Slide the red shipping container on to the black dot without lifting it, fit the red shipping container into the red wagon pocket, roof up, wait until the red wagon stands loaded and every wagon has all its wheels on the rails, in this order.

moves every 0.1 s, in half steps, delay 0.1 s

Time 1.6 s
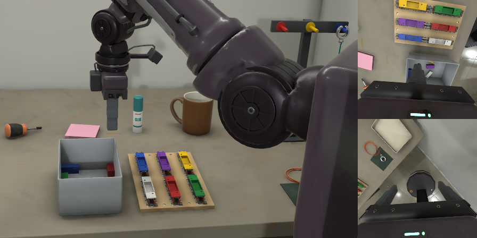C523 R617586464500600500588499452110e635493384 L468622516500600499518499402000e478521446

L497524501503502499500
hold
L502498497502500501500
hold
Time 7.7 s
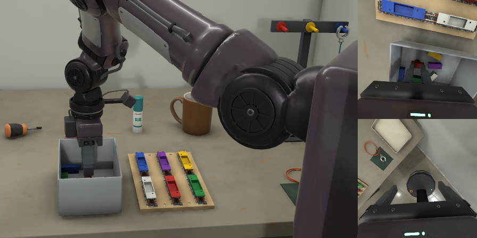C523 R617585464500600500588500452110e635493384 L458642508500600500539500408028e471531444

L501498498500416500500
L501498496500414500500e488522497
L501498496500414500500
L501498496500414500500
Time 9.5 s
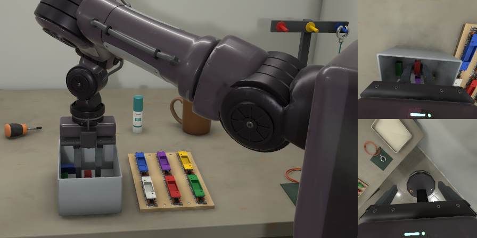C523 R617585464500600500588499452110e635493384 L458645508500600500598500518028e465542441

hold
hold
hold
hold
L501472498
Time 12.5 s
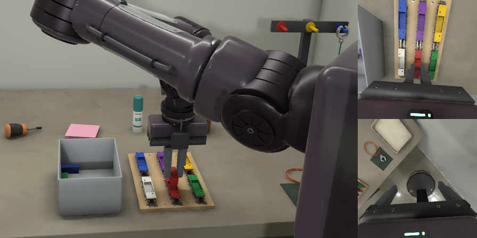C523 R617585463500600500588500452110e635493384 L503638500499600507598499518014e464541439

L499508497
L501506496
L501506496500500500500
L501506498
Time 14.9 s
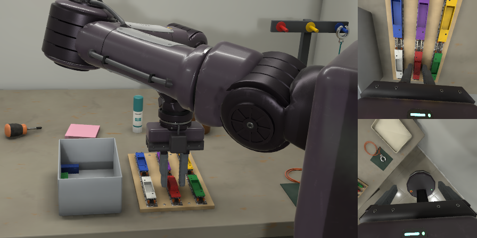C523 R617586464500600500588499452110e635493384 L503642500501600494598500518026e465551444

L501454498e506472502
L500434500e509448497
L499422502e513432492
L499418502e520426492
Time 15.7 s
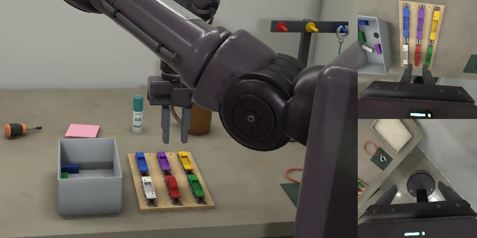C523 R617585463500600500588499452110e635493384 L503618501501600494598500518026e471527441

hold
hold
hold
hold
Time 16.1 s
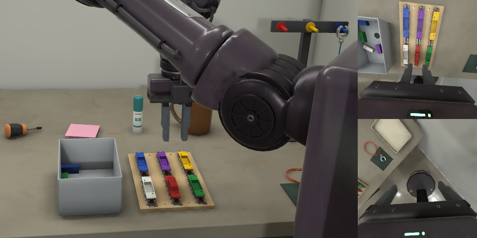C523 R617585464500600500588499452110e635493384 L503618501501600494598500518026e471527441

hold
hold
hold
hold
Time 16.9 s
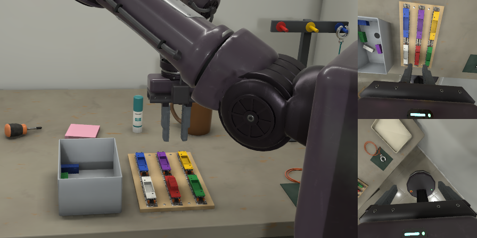C523 R617585464500600500588499452110e635493384 L503618501501600494598500518026e471527441

hold
hold
hold
hold
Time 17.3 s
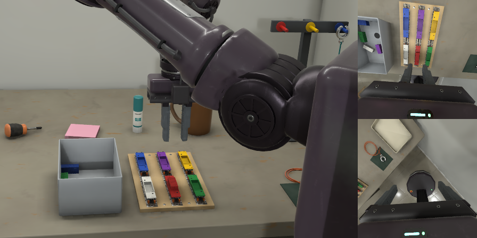C523 R617585464500600500588499452110e635493384 L503618501501600494598500518026e471527441

hold
hold
hold
hold
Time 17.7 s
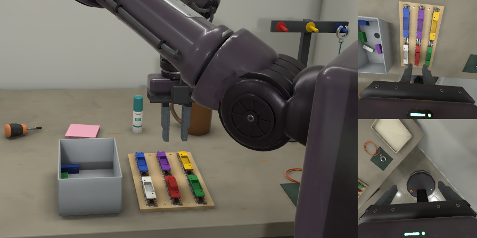C523 R617585464500600500588499452110e635493384 L503618501501600494598500518026e471527441

hold
hold
hold
hold
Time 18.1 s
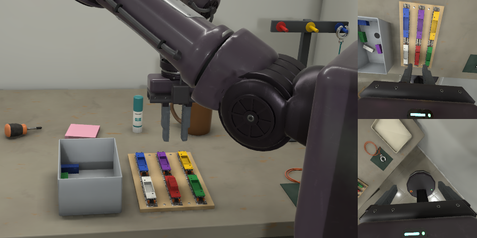C523 R617585464500600500588499452110e635493384 L503618501501600494598500518026e471527441

hold
hold
hold
hold
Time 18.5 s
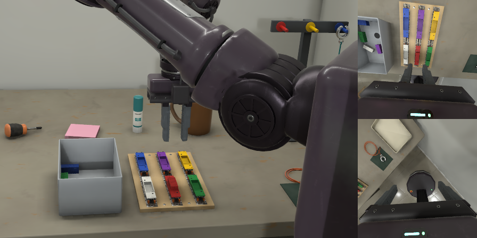C523 R617585464500600500588499452110e635493384 L503618501501600494598500518026e471527441

done
